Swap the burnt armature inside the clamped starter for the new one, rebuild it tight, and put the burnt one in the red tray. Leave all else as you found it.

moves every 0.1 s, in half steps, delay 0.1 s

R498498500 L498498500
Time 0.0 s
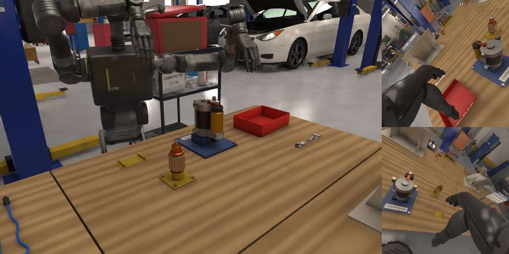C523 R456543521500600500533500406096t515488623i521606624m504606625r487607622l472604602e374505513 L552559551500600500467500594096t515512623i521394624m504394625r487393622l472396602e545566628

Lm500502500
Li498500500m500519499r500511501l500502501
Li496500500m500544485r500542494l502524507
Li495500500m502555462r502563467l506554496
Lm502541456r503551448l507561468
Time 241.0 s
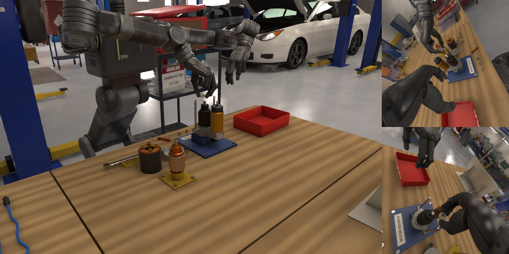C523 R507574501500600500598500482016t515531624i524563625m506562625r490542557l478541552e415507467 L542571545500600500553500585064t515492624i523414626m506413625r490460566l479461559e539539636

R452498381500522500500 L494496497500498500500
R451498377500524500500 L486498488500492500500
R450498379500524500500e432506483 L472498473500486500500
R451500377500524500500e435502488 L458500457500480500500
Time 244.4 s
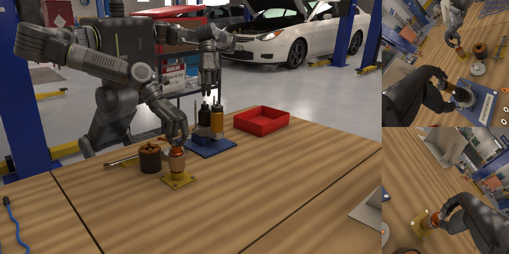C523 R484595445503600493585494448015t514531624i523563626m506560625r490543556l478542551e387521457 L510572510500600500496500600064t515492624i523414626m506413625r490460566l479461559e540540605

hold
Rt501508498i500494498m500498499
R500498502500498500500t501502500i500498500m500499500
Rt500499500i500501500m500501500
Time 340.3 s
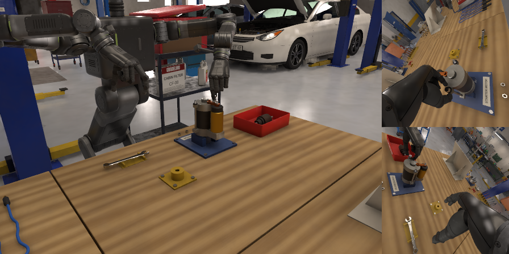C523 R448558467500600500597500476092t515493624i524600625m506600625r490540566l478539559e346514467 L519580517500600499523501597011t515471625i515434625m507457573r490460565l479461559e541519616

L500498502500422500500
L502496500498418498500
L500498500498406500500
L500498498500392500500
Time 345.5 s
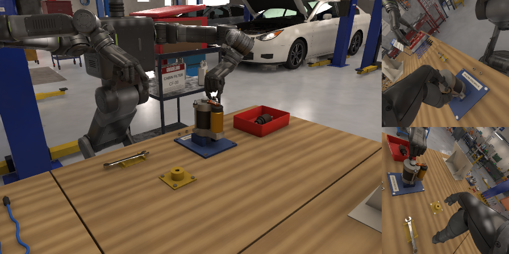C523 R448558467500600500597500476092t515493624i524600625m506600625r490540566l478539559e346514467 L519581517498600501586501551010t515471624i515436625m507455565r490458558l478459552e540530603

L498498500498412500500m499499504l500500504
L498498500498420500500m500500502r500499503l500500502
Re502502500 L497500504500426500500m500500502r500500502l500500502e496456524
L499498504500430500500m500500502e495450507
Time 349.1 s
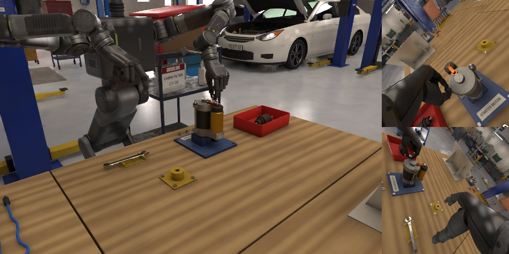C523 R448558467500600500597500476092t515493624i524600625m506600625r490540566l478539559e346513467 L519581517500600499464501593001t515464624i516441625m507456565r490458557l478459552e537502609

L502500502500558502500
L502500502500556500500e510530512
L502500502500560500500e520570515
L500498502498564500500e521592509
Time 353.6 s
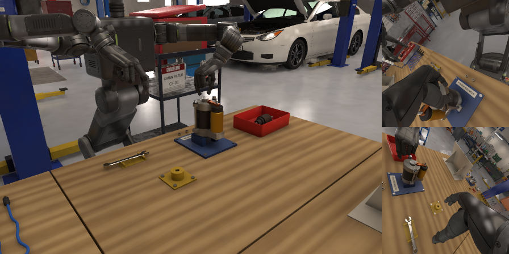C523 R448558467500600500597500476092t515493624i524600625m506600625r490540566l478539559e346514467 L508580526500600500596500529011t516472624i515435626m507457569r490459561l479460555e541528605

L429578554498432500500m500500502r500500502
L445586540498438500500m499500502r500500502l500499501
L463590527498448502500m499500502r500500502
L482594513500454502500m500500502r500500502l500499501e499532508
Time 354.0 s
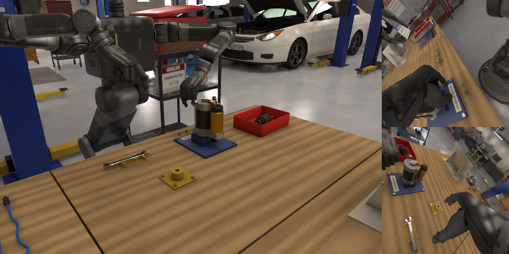C523 R448558468500600500597500476092t515493624i524600625m506600625r490540566l478539559e346513467 L494596536501600500572499569011t515472624i515434626m507457571r490460564l479462558e542530621

L493590505500460502500m500500502
L498574502500468500500m500499502l500500501
L500556502498478500500
L502530500498488498500
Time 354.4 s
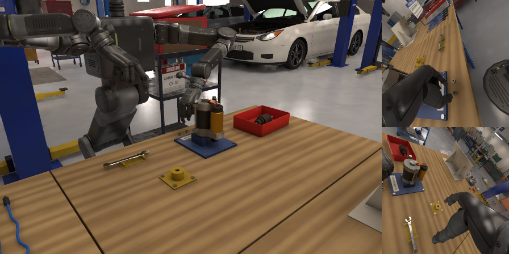C523 R448558467500600500597500476092t515493624i524600625m506600625r490540566l478539559e346513467 L491614538499600501549500587011t515472624i515434626m506457573r490460566l479461559e541539621

hold
hold
hold
hold
hold
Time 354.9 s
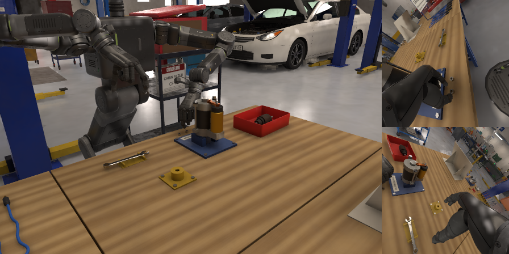C523 R448558467500600500597500476092t515493624i524600625m506600625r490540566l478539559e346513467 L491618538500600500544500590011t515472624i515434626m506456574r490460566l479461560e541543622

L502498500
L502500498
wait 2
L500498502
L500498502500498500500
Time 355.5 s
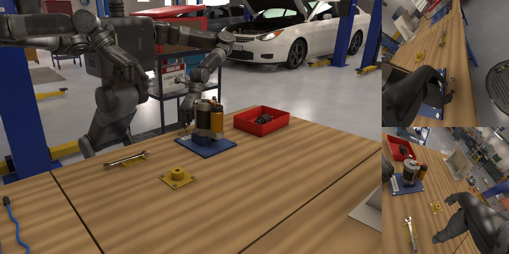C523 R448558467500600500597500476092t515493624i524600625m506600625r490540566l478539559e346513467 L491619538500600500544500590011t515472624i515434626m506456574r490460566l479461560e541543622

L500506502500488500500
L498514502500478502500
L497518504500476502500
L500518502500480500500
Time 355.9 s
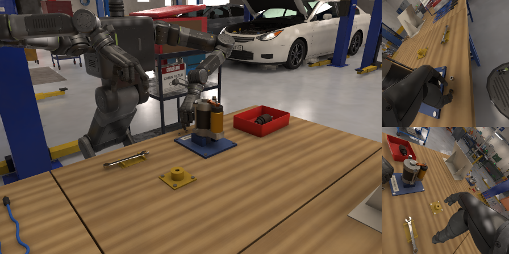C523 R448558467500600500597500476092t515493624i524600625m506600625r490540566l478539559e346513467 L491621538500600500535500594011t515472624i515434626m506456574r490460566l479461560e540546623

L500522502500488500500
L500524502
L500516502
Lt500498500i500503500
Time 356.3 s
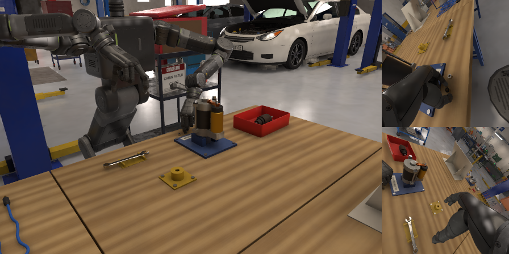C523 R448558467500600500597500476092t515493624i524600625m506600625r490540566l478539559e346513467 L491625538499600500528500596011t515472624i515435625m506456574r490460566l479461560e538551624

Lt500496500i500505500
hold
Lt500496500i501506500
Lt500496500i501507500
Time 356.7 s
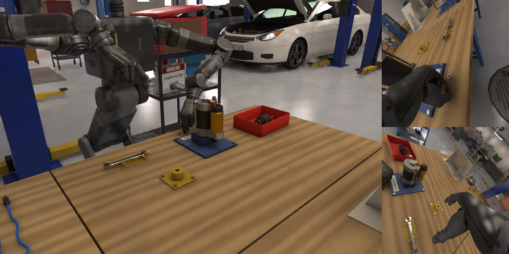C523 R448558467500600500597500476092t515493624i524600625m506600625r490540566l478539559e346513467 L491625538499600499528501596006t515468624i515437626m506456574r490460566l479461560e538552624

Lt500496500i501507499
Lt500496500i501508499
Lt500498499i501506498
Lt501492497i502511496m500500498r500500498l500499498
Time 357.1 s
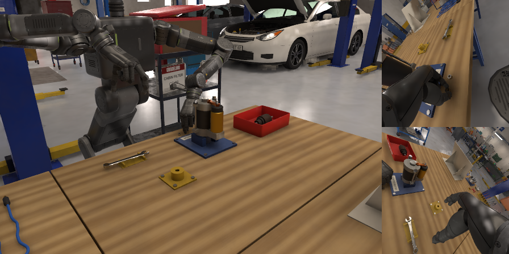C523 R448558467500600500597500476092t515493624i524600625m506600625r490540566l478539559e346513467 L491625538499600499528501596002t515466625i516441626m506456574r490460566l479461560e538552624

Lt501487495i503515494m500500497r500500497l501500497
Lt501485495i502515495m500500497l501499497
Lm500500497r500500497l501499497
Lm500500497r500500497
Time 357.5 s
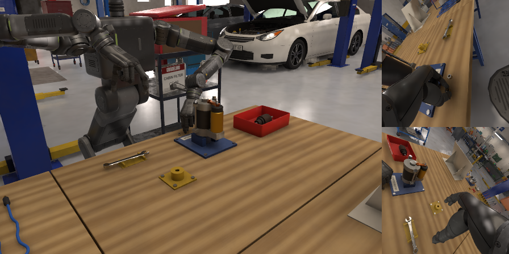C523 R448558467500600500597500476092t515493624i524600625m506600625r490540566l478539559e346513467 L491625538499600500528501596001t515466624i516443626m506456571r490460563l479460557e538552624

Lm500500497l500500498
Lm500500497r500500497l500500498
L502500502
L502492502m500500497r500499497l500499498
L502482502
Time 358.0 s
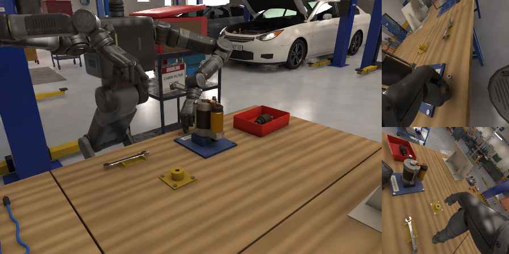C523 R448558467500600500597500476092t515493624i524600625m506600625r490540566l478539559e346513467 L491625538499600500528501596001t515466624i516443626m506456567r490460559l479460553e538552624

L502462500500498500500
L500448500500494500500t502486495m500499497r500499498l500499499e508472503
L500440500500478500500e505480505
L500440502500462500500
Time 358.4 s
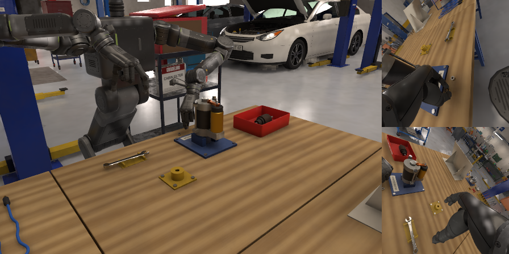C523 R448558467500600500597500476092t515493624i524600625m506600625r490540566l478539559e346513467 L491618538499600500526500597001t515466624i516443626m506456565r490459557l478459552e539548625

L500438502500446500500
L500434502500434500500
L500426500500424500500
L500420500502416500500e501502419
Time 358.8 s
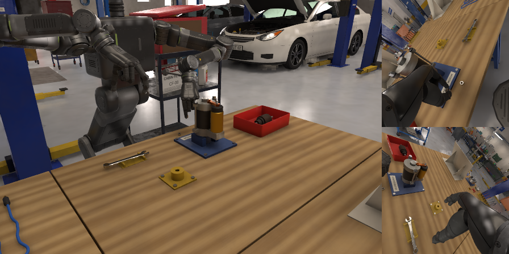C523 R448558467500600500597500476092t515493624i524600625m506600625r490540566l478539559e346513467 L491605538499600499490500600001t516465624i516443626m506455563r490458556l478458551e539549624

L500416500502412498500e497492390
L500416498502412498500e492474373
L499422496502414500500e490444373
L501432492502420500500e482412382
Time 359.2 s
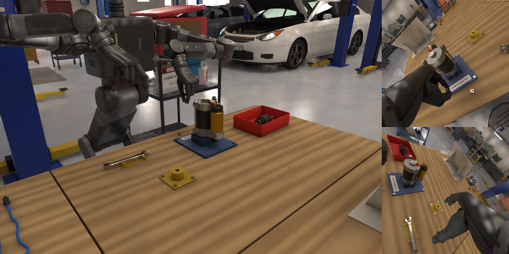C523 R448558467500600500597500476092t515493624i524600625m506600625r490540566l478539559e346513467 L491588538499600499434500575001t516465624i516443626m506455563r490458556l478458551e538547604

L505438483502418498500e475372391
L508444473502414498500e464352405
L513452457502410498500e455372416
L517464446502408500500e446406429
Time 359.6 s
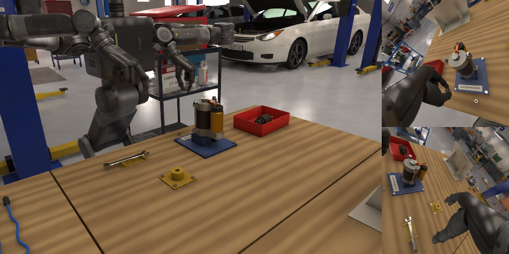C523 R448558467500600500597500476092t515493624i524600625m506600625r490540566l478539559e346513467 L492576534500600499403500524001t516465624i516443626m506455563r490458556l478458551e533524582

L521482434502410500500e440428432
L522492425500414500500e432436432
L525498421498420500500e427444436
L524500425498428500500e435478439
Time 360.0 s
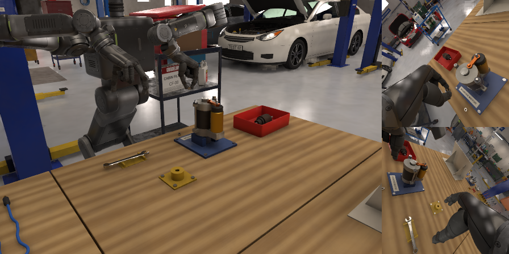C523 R448559467500600500597500476092t515493624i524600625m506600625r490540566l478539559e346513467 L495571523500600501405500467001t516465624i516443626m506455563r490458556l478458551e521507568

L520502436498440500500e454522446
L516504450498452500500e469546455
L514514466498464500500
L508524477498476500500
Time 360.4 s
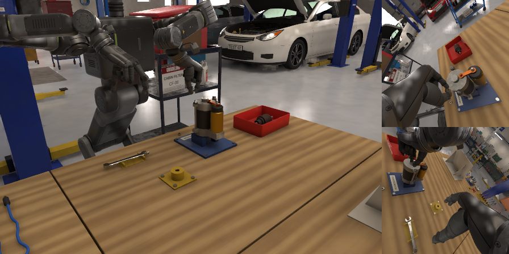C523 R448559467500600500597500476092t515493624i524600625m506600625r490540566l478539559e346513467 L499572506500600500435501424001t516465624i516443626m506455563r490458556l478458551e510508557

L504520490500488500500
L500508498
hold
L499498504498500500500
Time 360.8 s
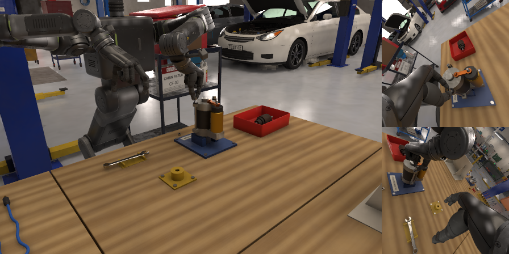C523 R448558467500600500597500476092t515493624i524600625m506600625r490540566l478539559e346513467 L500576502500600501445501417001t516465624i516443626m506455563r490458556l478458551e507513554

hold
hold
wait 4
L499498506
hold
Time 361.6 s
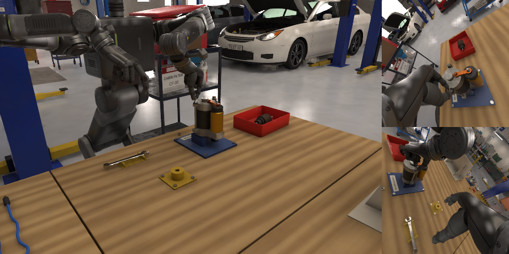C523 R448558467500600500597500476092t515493624i524600625m506600625r490540566l478539559e346513467 L500576502500600500445500417001t516465624i516443626m506455563r490458556l478458551e507513554

hold
L502498500502500498500
L502500500
L502502500502500498500
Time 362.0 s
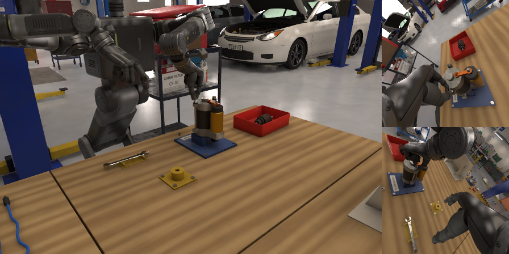C523 R448558467500600500597500476092t515493624i524600625m506600625r490540566l478539559e346513467 L500576503501600501445501417001t516465624i516443626m506455563r490458556l478458551e507513554

hold
L500504502
L499508504
L499510504
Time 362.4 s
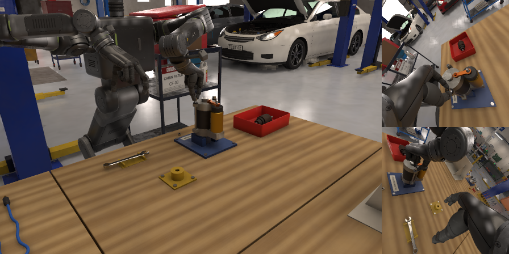C523 R448558467500600500597500476092t515493624i524600625m506600625r490540566l478539559e346513467 L501577502501600502445502417001t516465624i516443626m506455563r490458556l478458551e507514553

L499508504
L500504502
hold
hold
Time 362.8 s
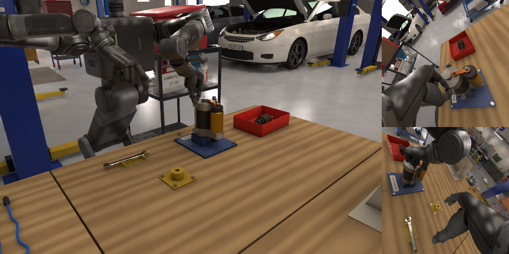C523 R448558467500600500597500476092t515493624i524600625m506600625r490540566l478539559e346513467 L501579502501600502445502417001t516465624i516443626m506455563r490458556l478458551e507515553

Re498504500 L499500504500546500500e520512513
L499500504500594500500e540514531
L500498502498614500500e542474541
L499498504500616500500t499487496r499499499
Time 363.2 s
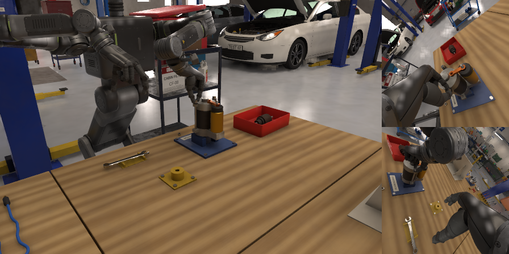C523 R448558467500600500597500476092t515493624i524600625m506600625r490540566l478539559e346513467 L501579502502600502422502438001t517465624i516443626m506455563r490458556l478458551e511516556

L499498504500616500500e546458558
L501500504500616500500
L501500504500616500500
L501500504500614500500
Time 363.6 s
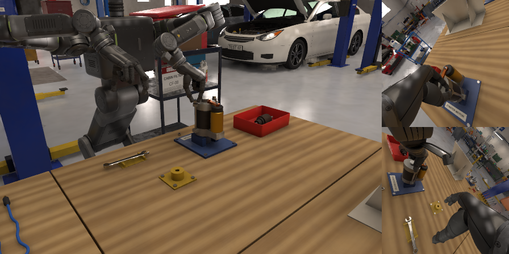C523 R448559467500600500597500476092t515493624i524600625m506600625r490540566l478539559e346514466 L501579502502600500402502517002t516466624i516443626m506455563r490457556l478458551e521509567

L501500504500616502500
L501500506500614502500e550506595
L501500506500606502500
L501500504500594500500
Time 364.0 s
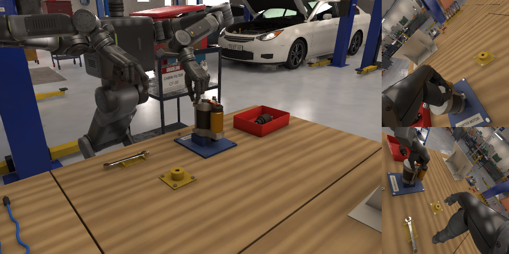C523 R448558467500600500597500476092t515493624i524600625m506600625r490540566l478539559e346514467 L500579502501600499447502585001t517465624i516443626m506455563r490457556l478458551e532509586

L501500504500586502500
L503500505500576502500e511504532
L503500505500568502500
L504500503500564502500
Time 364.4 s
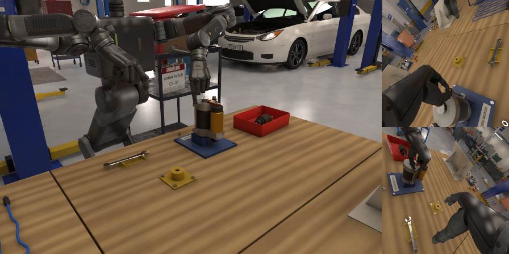C523 R448559467500600500597500476092t515493624i524600625m506600625r490540566l478539559e346514467 L500579502500600499508501600001t516465624i516442626m506455563r490457556l478458551e536510596

L504500503500566502500e512570502
L504500503500570502500e509598491
L504500503500576502500e500604476
L504500501500588500500e484594449
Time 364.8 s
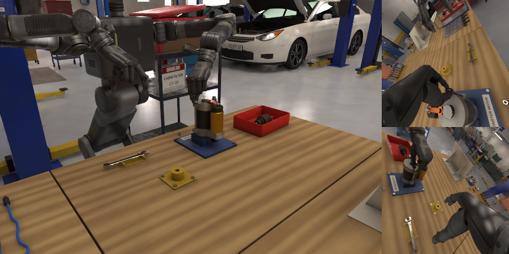C523 R448558467500600500597500476092t515493624i524600625m506600625r490540566l478539559e346514467 L500579502499600498554502584001t516465624i516442626m506455563r490457556l478458551e538522596

L504500501500604500500
L502500502502614502500
L502500500502614500500t499489496i503513495
L502500500502578500500t499495498i501506498
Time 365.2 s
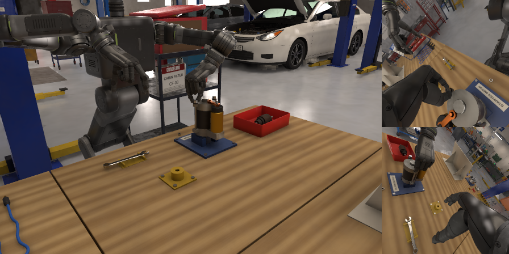C523 R448558467500600500597500476092t515493624i524600625m506600625r490540566l478539559e346514467 L500579502498600499596502529001t516465624i516442626m506455563r490457556l478458551e533536582

L502498502500532500500t500501500i500499500
Lt500501500
L501498504500496500500t500501500i499498500
L500500502502462500500t500502500i500498500e519498531
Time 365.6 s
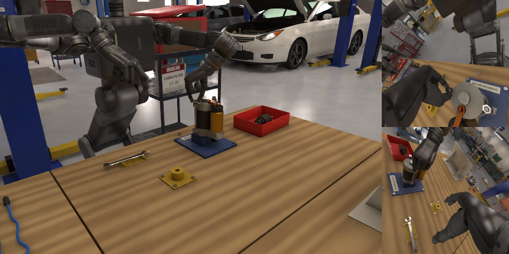C523 R448559467500600500597500476092t515493624i524600625m506600625r490540566l478539559e346514467 L500579502498600500600502494004t517466624i516440626m506455563r490457556l478458551e528536573

L500500502502418500500t500504500i499496499m500500501r500500501
L501498504500390500500t499506500i499494499m500499504r500501502l500500503
L501496506498386500500t499503500i499496499m500501506r500502506l501502505e542476596
L497496504498396500500i500498500m500503506r500501504l501503504
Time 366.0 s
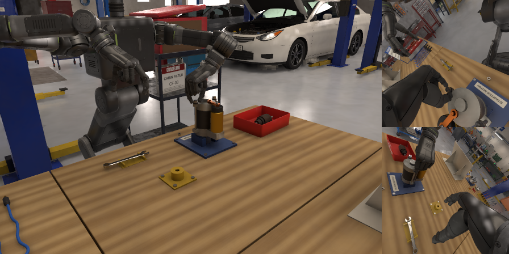C523 R448559467500600500597500476092t515493624i524600625m506600625r490540566l478539559e346514467 L501579502499600500591501542009t516470624i515437625m506455564r490458557l478458552e534536586

L496496501498408502500m500501506r501503504l501502504e518450551
L496498501498418502500i500501500m500500505r500502503l500501504
L500496502500424502500r500501503l500500503e503450517
L499498504500424500500
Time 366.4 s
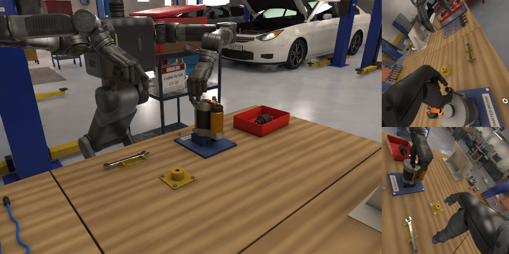C523 R448559467500600500597500476092t515493624i524600625m506600625r490540566l478539559e346514467 L501579502500600498544502590011t516471624i515434625m507456572r490461563l479461558e539527597

L499500504500426500500m500500501r500499502
L498498502500420500500
L500496500500412500500e487488457
L500496500498404500500r500500501
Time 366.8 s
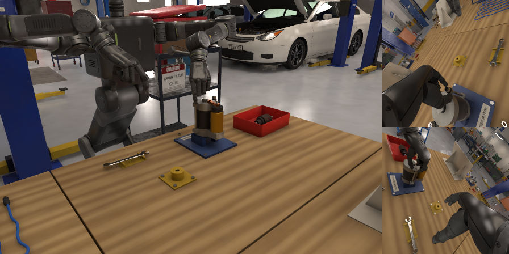C523 R448558467500600500597500476092t515493624i524600625m506600625r490540566l478539559e346514467 L500579503500600499490501600011t516471624i515435625m507456574r490460565l478461559e538521595

L502498500498394500500e468494420
Re500500500 L500500500500386500500
L500500502502382500500
L500496502502384498500e440508403
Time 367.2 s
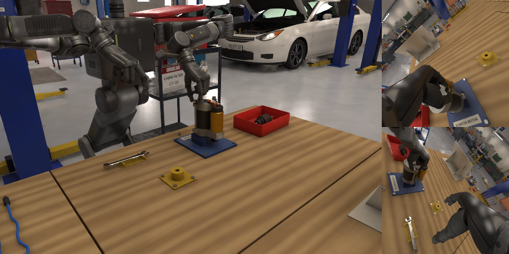C523 R448559467500600500597500476092t515493624i524600625m506600625r490540566l478539559e346514467 L501580502501600498425502567011t516471624i515435625m507456574r490460566l478461559e532520581

L499502504502386498500e433484410
L499500504502384500500e422448419
L499496504500382500500e428468430
L500494502500382500500t499497500i500504500
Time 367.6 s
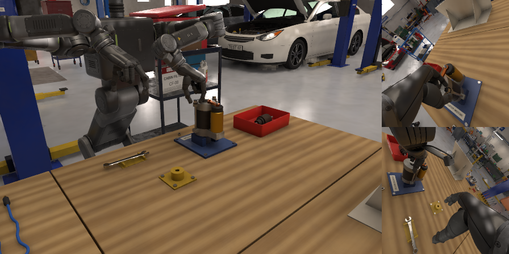C523 R448559467500600500597500476092t515493624i524600625m506600625r490540566l478539559e346514466 L501580502502600500401502490011t516471624i515435625m507456574r490460566l478461559e518516563

L499502504502386500500t499496500i500505500e449520451
L501500504502404500500e455498463
L502496502500444500500t500497500i501505500
L500496502t500497500i500505500
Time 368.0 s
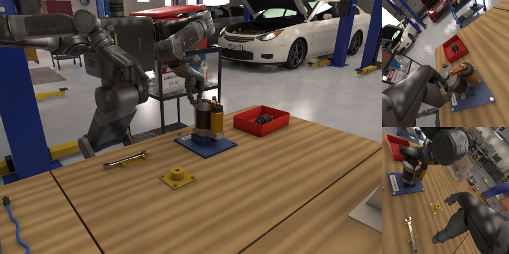C523 R448559467500600500597500476092t515493624i524600625m506600625r490540566l478539559e346514466 L500580502502600502438503421005t515468624i515439625m507456574r490460566l478461559e508517553

Lt500497500i500503500
L499498504500518500500t500499500i500500499
Re498504500 L499500504500562500500t500496499i501507498e523506518
L500498502498598500500t501491497i502512496m500500497r500500498l501500498
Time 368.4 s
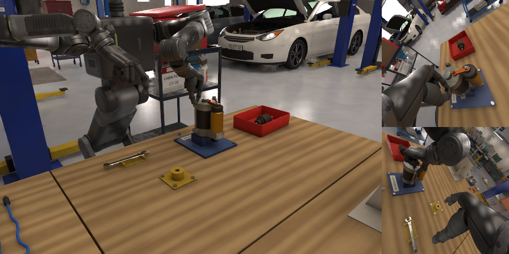C523 R448558467500600500597500476092t515493624i524600625m506600625r490540566l478539559e346514467 L501579502501600502442502419003t515467624i516441626m507456574r490460566l478461559e507516553

L500498502498614500500t501487496i503516495r500500497e542468543
Re498498502 L499498504500616500500m500500497l501499497
L499498504500616500500t501487496m500500497r500500497
L500498502500614500500m500500497r500500497l501500498
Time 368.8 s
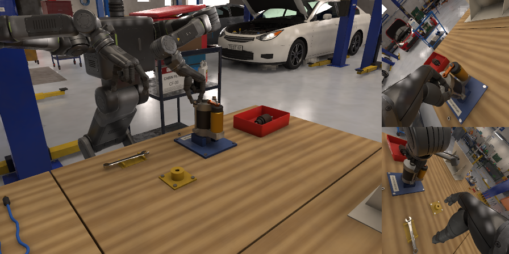C523 R448559467500600500597500476092t515493624i524600625m506600625r490540566l478539559e346514466 L501580502502600500402502482001t515466624i517443626m507456571r490460563l479461557e516511561

L499498504500616500500t502487496m500500497r500500497l500500498
L499498504500616500500m500500497r500500497l500500498
L499498504500616502500e554506594
L499498504500610502500m500500497r500499497l500499498
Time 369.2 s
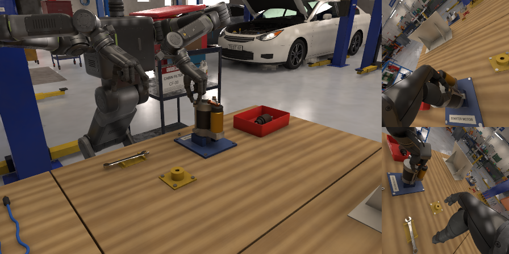C523 R448558467500600500597500476092t515493624i524600625m506600625r490540566l478539559e346513467 L501580502502600499421502561001t515466624i517443626m507456567r490460560l479460554e528509577

L499498504500600500500e533506574
L499500504500592502500
L501500504500582502500m500499498r500499499l500499498
L501498504500570502500
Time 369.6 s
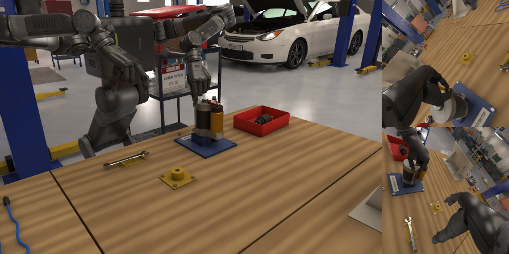C523 R448558467500600500597500476092t515493624i524600625m506600625r490540566l478539559e346514467 L500580502501600499484502599001t515465624i517442626m507456564r490460557l478459552e536510593

L501498504500566502500
L502498502500564502500t503488496r499499499
L502498502500566502500e509566495
L502498502502570502500e506592487
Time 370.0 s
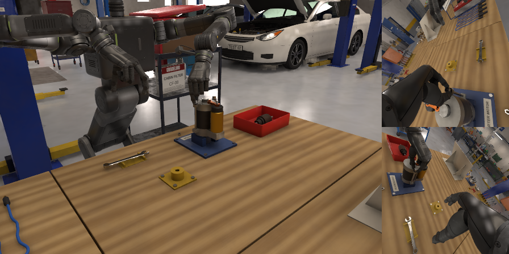C523 R448559467500600500597500476092t515493624i524600625m506600625r490540566l478539559e346514467 L500580502500600498533502594001t515465624i517442626m507455563r490459557l478458551e538514597

L502498502500574502500e498598475
L502498502500588500500e483590453
L501500504500604500500
L499500504500614500500
